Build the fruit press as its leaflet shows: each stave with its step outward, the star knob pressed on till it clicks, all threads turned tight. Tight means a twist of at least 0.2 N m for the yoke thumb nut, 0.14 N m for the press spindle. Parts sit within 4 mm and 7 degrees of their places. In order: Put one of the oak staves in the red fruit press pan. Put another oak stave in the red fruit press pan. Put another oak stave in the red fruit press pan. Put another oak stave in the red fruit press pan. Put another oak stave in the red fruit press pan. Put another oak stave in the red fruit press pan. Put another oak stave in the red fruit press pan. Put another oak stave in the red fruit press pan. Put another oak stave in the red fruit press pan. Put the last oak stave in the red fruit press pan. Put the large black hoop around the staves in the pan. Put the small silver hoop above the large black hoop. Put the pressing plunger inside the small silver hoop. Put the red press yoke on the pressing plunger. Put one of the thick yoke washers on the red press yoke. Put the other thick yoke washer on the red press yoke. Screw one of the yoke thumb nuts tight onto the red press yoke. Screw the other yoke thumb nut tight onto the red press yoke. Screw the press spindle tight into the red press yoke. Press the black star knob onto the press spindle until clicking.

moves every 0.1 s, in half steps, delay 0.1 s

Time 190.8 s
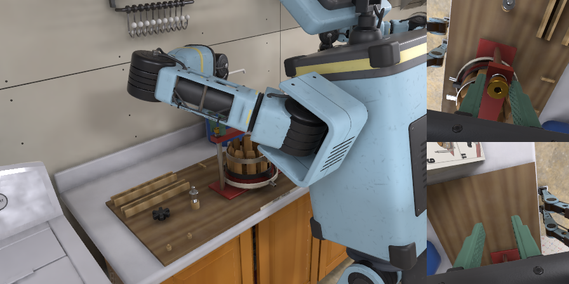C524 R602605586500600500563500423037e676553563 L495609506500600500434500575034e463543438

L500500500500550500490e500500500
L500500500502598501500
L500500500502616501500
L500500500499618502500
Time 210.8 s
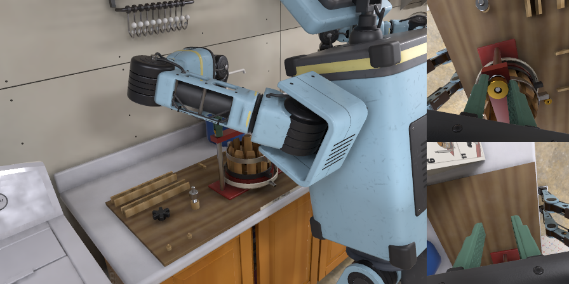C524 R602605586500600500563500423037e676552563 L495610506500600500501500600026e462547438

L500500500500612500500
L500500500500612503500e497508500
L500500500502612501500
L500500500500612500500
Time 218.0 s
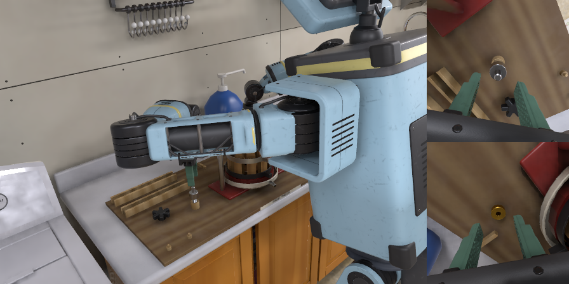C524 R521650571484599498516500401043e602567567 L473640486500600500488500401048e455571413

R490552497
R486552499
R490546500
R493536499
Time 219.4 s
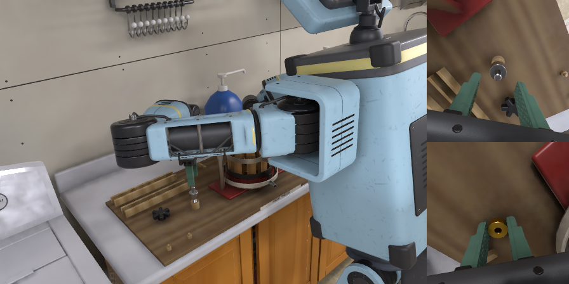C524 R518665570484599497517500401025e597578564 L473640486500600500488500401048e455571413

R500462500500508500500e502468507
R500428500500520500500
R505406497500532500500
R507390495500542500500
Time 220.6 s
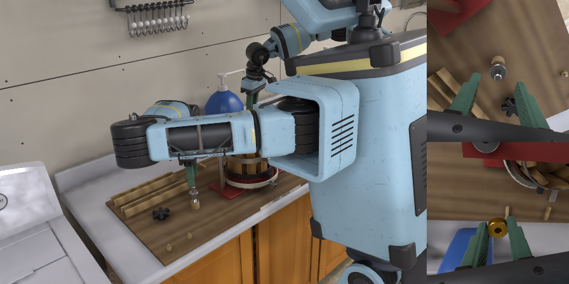C524 R527611563487599510437500422025e609538564 L473640486500600500488500401048e455572413

R543408458498550499500
R547422453501546498500
R548444452501538498500
R542484457498530499500
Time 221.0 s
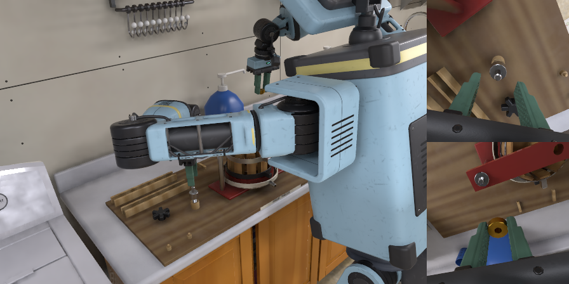C524 R537589552492599515411500454025e618522558 L473640486500600500488500401048e455571413

R533518465498522499500
R518532481e503498500
R505526494e497498498
R501516498e499502502
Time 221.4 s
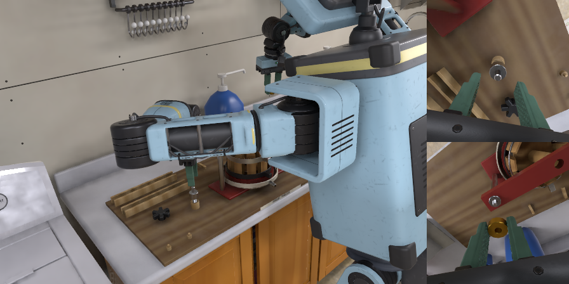C524 R543592546495599515406500466025e620520557 L473640486500600500488500401048e455571413

R500508500
hold
hold
hold
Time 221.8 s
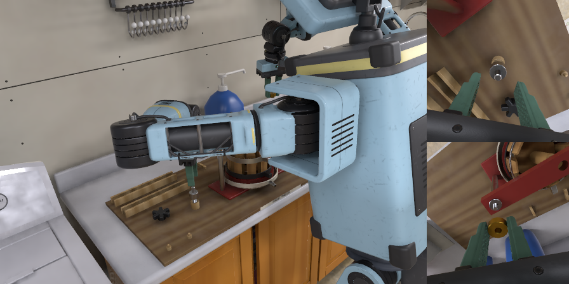C524 R543594546495599515406500465025e619521558 L473640486500600500488500401048e455571413

R502512501
R502524501
R502532504
R502532504499502502500
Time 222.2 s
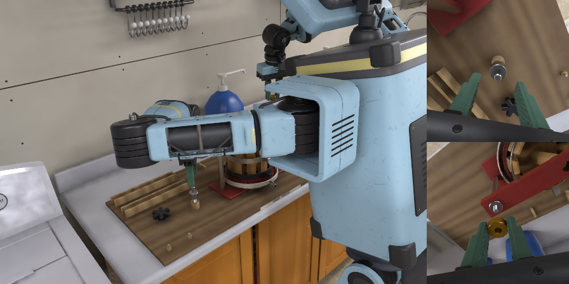C524 R543597546495599515406500465025e619522558 L473640486500600500488500401048e455571413

R503532502
R503526502
R502516501
hold
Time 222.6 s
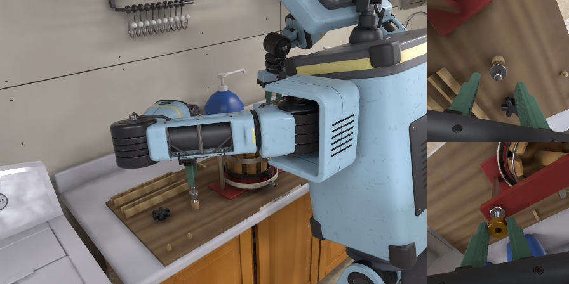C524 R544603547494599514406500466025e618525560 L473640486500600500488500401048e455571413

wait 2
R500502500
R500504500
R500508500
R500508497
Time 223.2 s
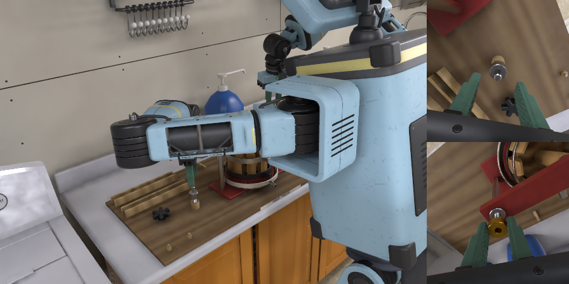C524 R544604547494599515406500466025e618525560 L473640486500600500488500401048e455571413

R501508498
R500506500
R500506500
R500508500
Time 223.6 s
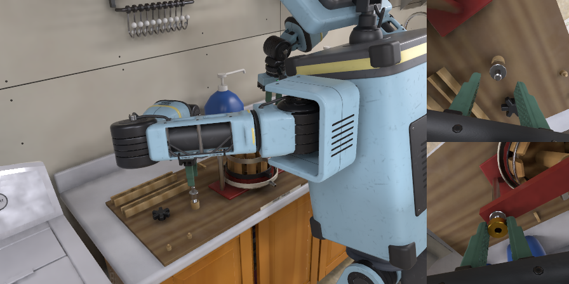C524 R544606547494599514406499466025e617526560 L473640486500600500488500401048e455571413

R500508500
R500508500
R500506500
hold
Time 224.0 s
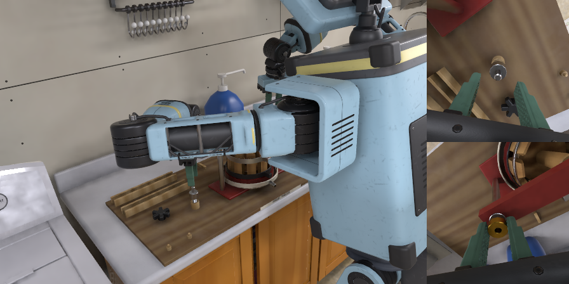C524 R544608547494599514406500466025e617527561 L473640486500600500488500401048e455571413

hold
R500500500
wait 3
R498502499497454498510
R497504498495408496508
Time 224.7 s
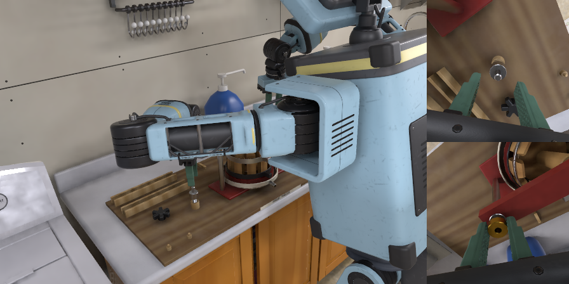C524 R544608547494599514407500463026e617527561 L473640486500600500488500401048e455571413

R498504499494392495500e521532522
R498500499495392496500
R497500498497394495500
R500502497498394493500
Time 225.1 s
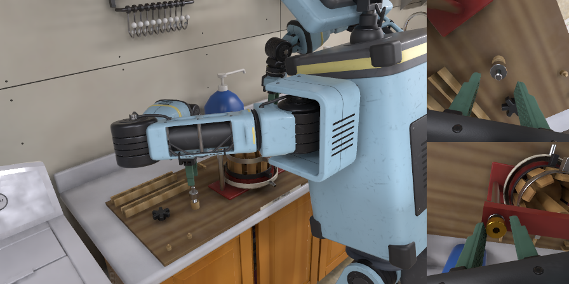C524 R543608547491600503471500404033e621535566 L473640486500600500488500401048e455571413

R501500498498392493500e500524510
R502500501499390494500
R502500501501390496500
R502500501502390494500e489516504
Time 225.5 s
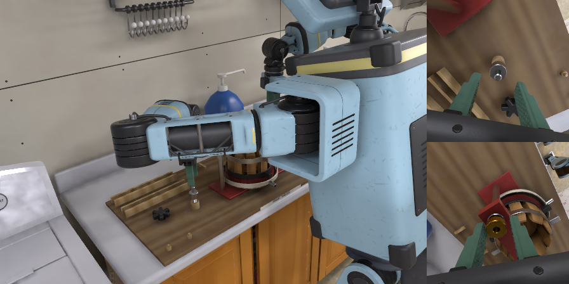C524 R544608546495600498540500408033e621539568 L473640486500600500488500401048e455571413

R500500503504390495500
R499500502505388497500
R499500502504388498500e493510502
R500500500501390498500
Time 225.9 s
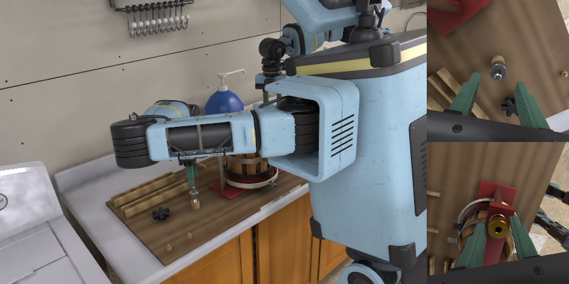C524 R544608547500600500597500478033e618543569 L473640486500600500488500401048e455571413

R500500500500390500500
R500500500499390502500e502514504
R502500501500388500500
R500500500500388500500
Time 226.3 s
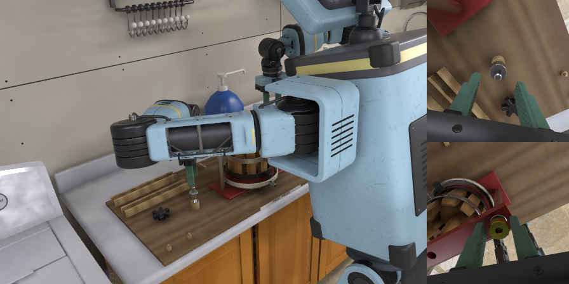C524 R544608547500600500588500547033e618546569 L473640486500600500488500401048e455571413

R500502500498390499500e499514504
R500500500498390499500
R500500500499390502500
R500500500499392502500e502510501
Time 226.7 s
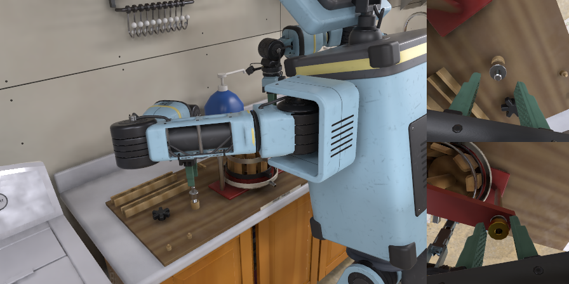C524 R544608547500600500525500597033e618549570 L473640486500600500488500401048e455571413

R500500500500426500500
R498500499500470500500
hold
R500500500500500500500
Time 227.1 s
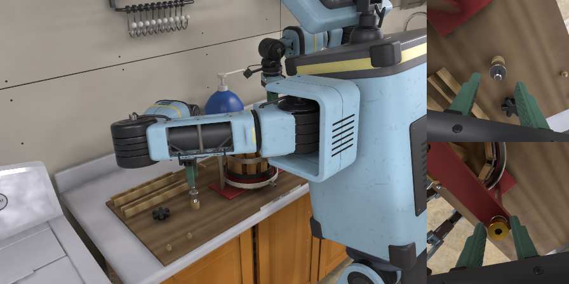C524 R544608547500600500481500598033e618551570 L473640486500600500488500401048e455571413

R502498501500504500490
R502500501500538500500
R500500500501582498500
R500500500501606498500e498484496
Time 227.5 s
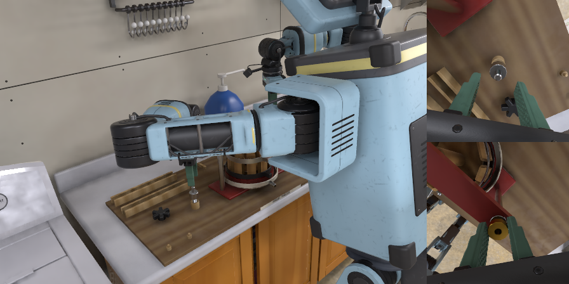C524 R544608547500600500501500600026e618551570 L473640486500600500488500401048e455571413

R500500500502610501496
R500500500502610501500
R500500497501612498500e498484496
R500500497501612498500
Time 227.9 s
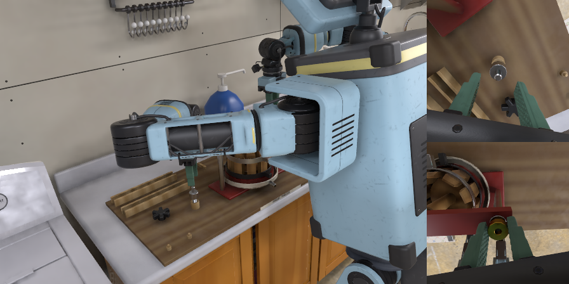C524 R544608547500600500581500559026e618547570 L473640486500600500488500401048e455571413

R500500497500612500500
R500500497500612500500e499482494
R500500497500612500500
R497500498500610500500
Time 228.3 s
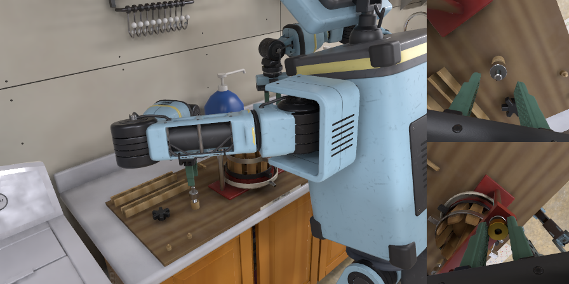C524 R544608547500600500598500480026e618543569 L473640486500600500488500401048e455571413

R497500498500610500500
R497500498503612500500e496478492
R497500498503612500500
R496500499500612500500
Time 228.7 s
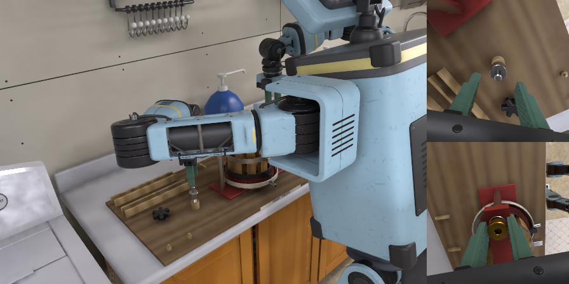C524 R544608547500600500551500414026e618540567 L473640486500600500488500401048e455571413

R496500499500612500500e497478490
R496500499502612501500
R497500500502612501500
R497500500502612501500
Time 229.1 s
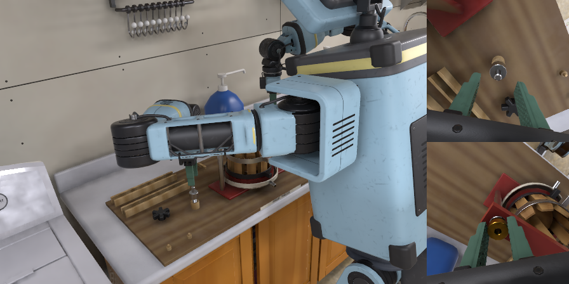C524 R544608547500600500471500404026e618535565 L473640486500600500488500401048e455571413

R496500502503612500500e494470485
R496498502501612498500
R498498503501612498500
R498498503503612500500
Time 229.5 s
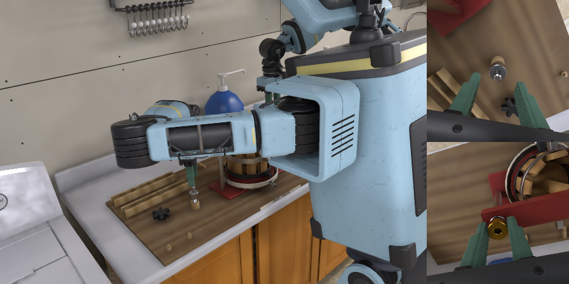C524 R544609547500600499410500457026e617530563 L473640486500600500488500401048e455571413

R498498503503612500500
R498498503503612500500e493468479
R498498503503612500500
R499498504501612498500
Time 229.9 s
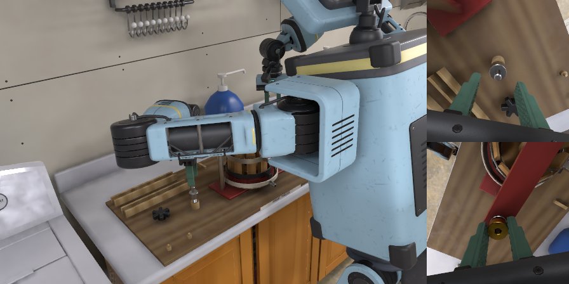C524 R544609547500600500407500538026e615524559 L473640486500600500488500401048e455571413

R499498504501608498500
R499498504501574498500
R500498503502530501500
R500498503502506501500
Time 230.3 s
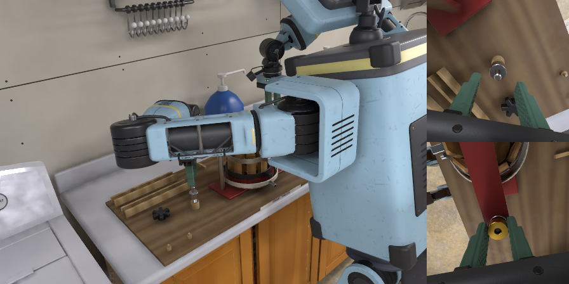C524 R544609547500600500440500580026e614521556 L473640486500600500488500401048e455571413

hold
R500498503500496500510
R500498503500460500507e503506505
R500500500500416500500
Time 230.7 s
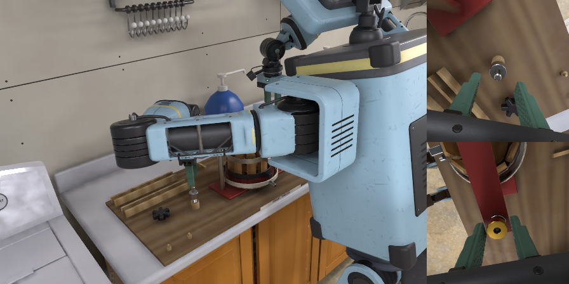C524 R544608547500600500431500573033e614521556 L473640486500600500488500401048e455571413

R500502500500392500500
R500500500500384500500
R500500500500384500500e506526518
R500500500500386500500
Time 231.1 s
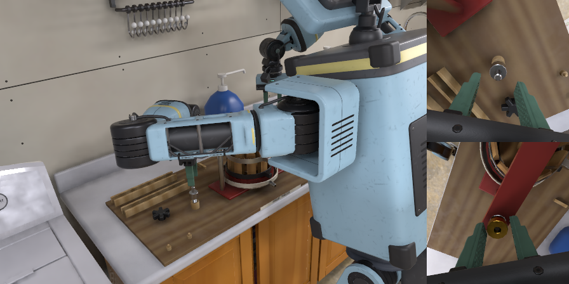C524 R544608547500600500400500509033e616526560 L473640486500600500488500401048e455571413

R498500499500386500500
R498502499498384499500
R500500500497384500500e503524512
R500500500499384502500
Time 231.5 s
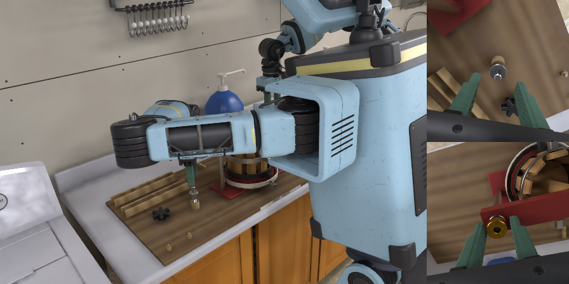C524 R544608547501600500428500430033e617532564 L473640486500600500488500401048e455571413

R500500500499386502500
R500502500500386500500
R500500500500384500500e499518507
R500500500499384502500
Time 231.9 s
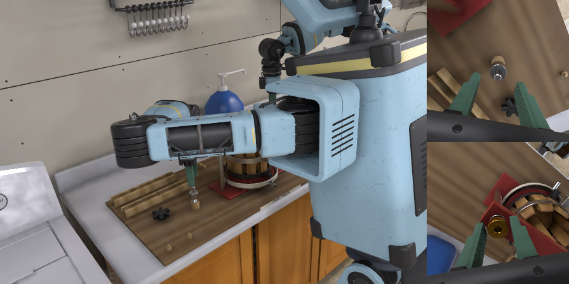C524 R544608547500600500516500401033e617538567 L473640486500600500488500401048e455571413

R500500500497386500500
R500502500500386500500e498518506
R500500500500384500500
R501500498499384502500
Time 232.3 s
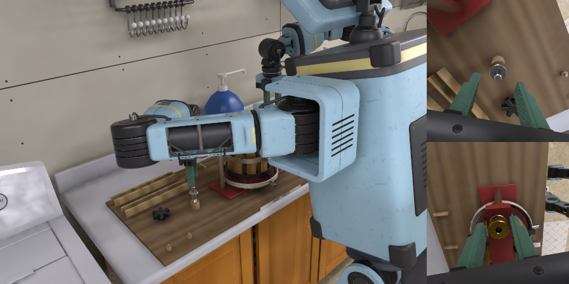C524 R544608547500600500579500439033e618541568 L473640486500600500488500401048e455571413

R500500500497386500500e501516506
R500500500498386499500
R498500499500384500500
R498500499500384500500e500514503
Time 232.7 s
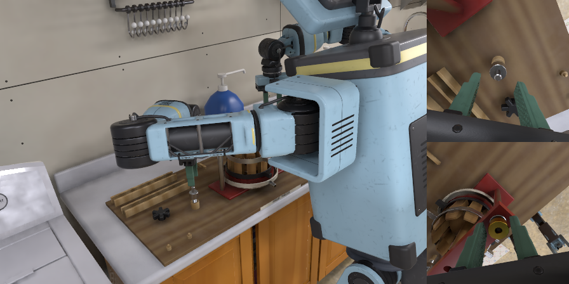C524 R544608547500600500598500520033e618545569 L473640486500600500488500401048e455571413

R500500500499386502500
R500500500499386502500
R502504501498384499500e498514503
R500500500500388500500
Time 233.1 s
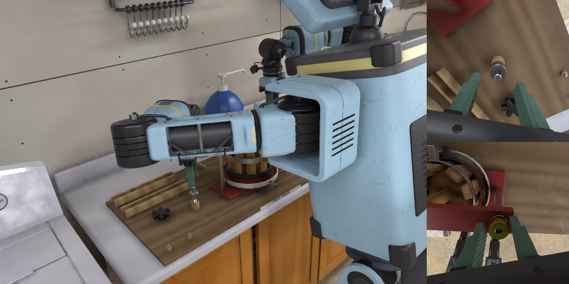C524 R544609547500600500539500592033e618549570 L473640486500600500488500401048e455571413

R498498499500424500500
R500500500500468500500
hold
hold
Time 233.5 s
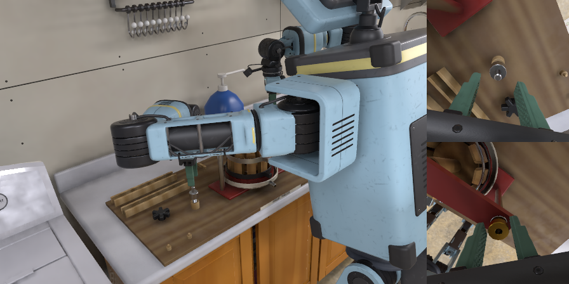C524 R544608547500600500505500600033e618551570 L473640486500600500488500401048e455571413

R500500500500550500490
R500500500501596498500e500484497
R500500500501614498500
R501500498500616500500
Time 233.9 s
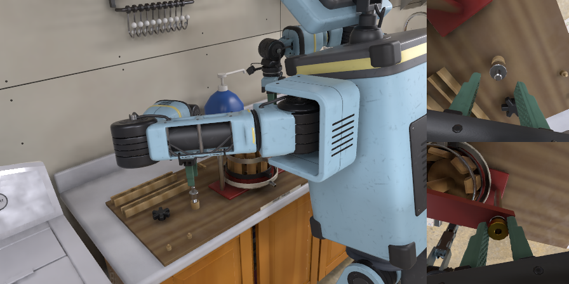C524 R544608547500600500549500587026e618549570 L473640486500600500488500401048e455571413

R500500497500616500500e501482496
R500500497501614498496
R500500497501614498500
R500500497500616500500
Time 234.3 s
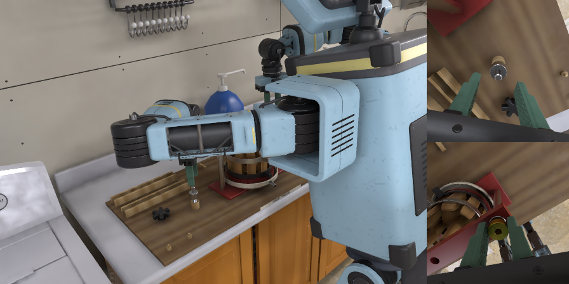C524 R544608547500600500598500520026e618546569 L473640486500600500488500401048e455571413

R498500496502616501500e499480494
R497500498503614500500
R497500498500614500500
R497500498500616500500e499480492
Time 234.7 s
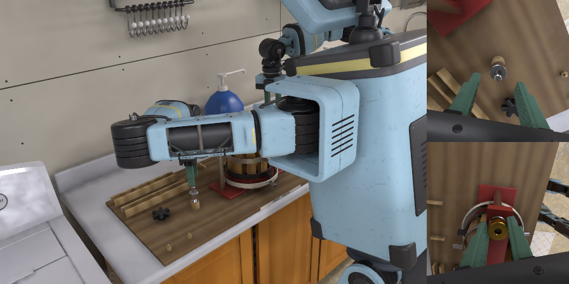C524 R544609547500600500572500431026e618542568 L473640486500600500488500401048e455571413

R497500498502616501500
R496500499502616501500
R496500499500616500500e495478491
R496500499500614500500
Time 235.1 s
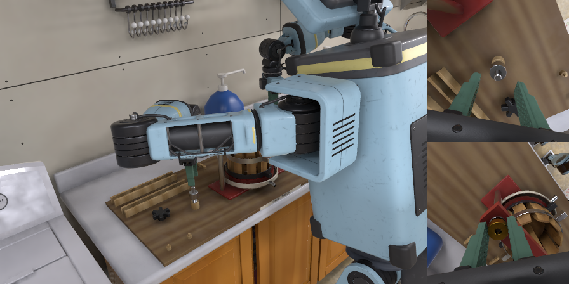C524 R544609547500600500505500400026e618538567 L473640486500600500488500401048e455571413

R496500502503614500500
R496500502503610500500
R496500502502584501500
R496500502502556501500e497482490
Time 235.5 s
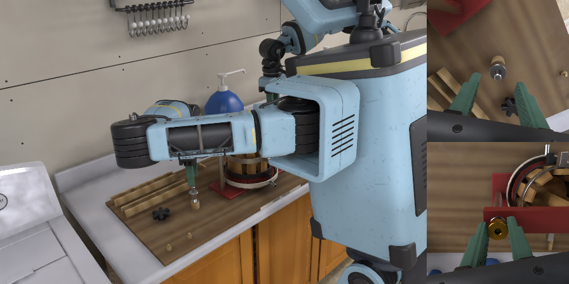C524 R544609547500600500427500431026e617533564 L473640486500600500488500401048e455571413

R498500503502542501500
R498500503502538501500
R498500503501538498500
R498500503501542498500
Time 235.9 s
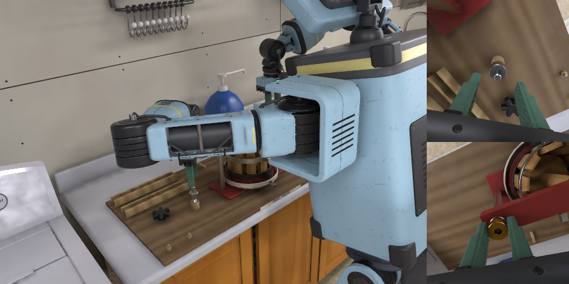C524 R544609547500600500412500453026e617531563 L473640486500600500488500401048e455571413

R498500503502570501500
R498500503503598500500
R498498503503612500500e492466478
R499498504501616498500
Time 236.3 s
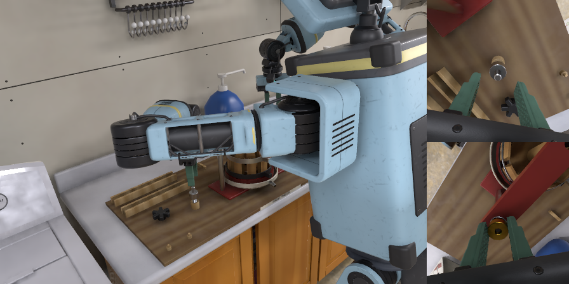C524 R544609546500600500402500520026e616526560 L473640486500600500488500401048e455571413

R499498504501616498500
R499498504503608500500
R499498504503568500500
hold
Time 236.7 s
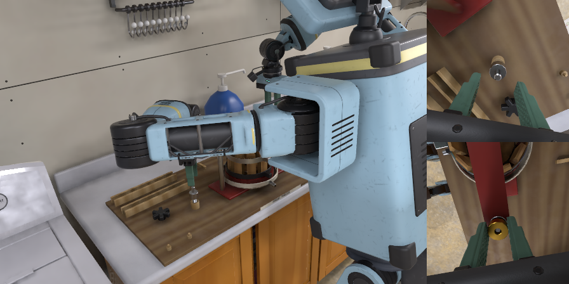C524 R544609546500600500439500579026e614521556 L473640486500600500488500401048e455571413

R500498503500504500500
hold
R500498503500492500510
R500498503500450500507
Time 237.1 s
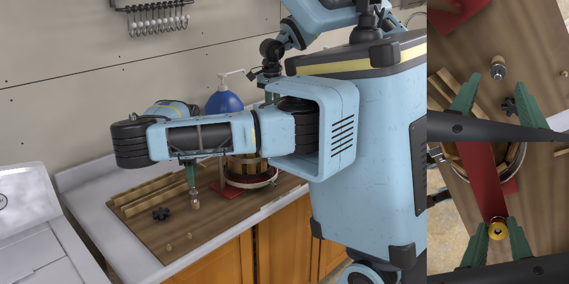C524 R544609546500600500440500580026e614521556 L473640486500600500488500401048e455571413

R500498503500408500500
R500502500500388500500
R500502500499384502500e510528520
R500500500499384502500
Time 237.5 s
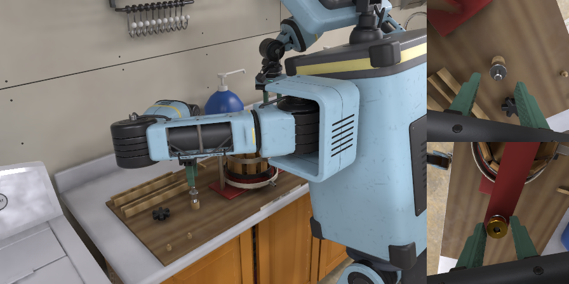C524 R544609547500600500404500526033e615525560 L473640486500600500488500401048e455571413

R500500500500384500500
R500502500500386500500
R500500500500386500500e501522511
R498500499499384502500
